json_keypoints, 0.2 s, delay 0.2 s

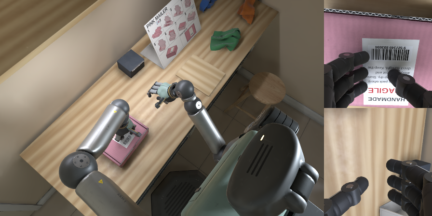R 531 -210 1007, 55 8 -83, 82 11 56, 24, tips 0 -22 145, 23 20 147, 0 20 147, -23 20 146. L 533 16 915, 0 1 -100, -12 99 1, 25, tips 0 22 145, 23 -20 147, 0 -21 147, -23 -21 147. Base. Camera 214 185 1999, 23 -33 -91, -75 -66 5
{"right": {"points": [464.6, -220.3, 1106.0, 513.0, -212.4, 994.3, 549.2, -207.8, 1019.0], "thumb": [0.0, -21.8, 144.8], "index": [23.0, 19.8, 146.7], "middle": [0.0, 20.0, 146.8], "ring": [-23.0, 19.7, 146.4]}, "left": {"points": [533.0, 15.2, 1034.5, 530.1, 38.2, 914.6, 535.6, -6.6, 914.4], "thumb": [0.0, 22.0, 144.7], "index": [23.0, -20.1, 146.7], "middle": [0.0, -20.7, 146.5], "ring": [-23.0, -20.7, 146.5]}, "base": [0.0, 0.0, 0.000]}

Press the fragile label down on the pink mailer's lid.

{"right": {"points": [463.5, -219.9, 1106.6, 511.9, -212.2, 994.9, 548.0, -207.5, 1019.5], "thumb": [0.0, -21.3, 144.8], "index": [23.0, 19.8, 146.6], "middle": [0.0, 20.4, 147.2], "ring": [-23.0, 19.8, 146.3]}, "left": {"points": [497.0, 10.8, 1028.1, 494.1, 33.8, 908.2, 499.6, -11.0, 908.0], "thumb": [0.0, 22.2, 145.5], "index": [23.0, -20.8, 146.8], "middle": [0.0, -20.4, 147.3], "ring": [-23.0, -20.6, 147.1]}, "base": [0.0, 0.1, 0.000]}
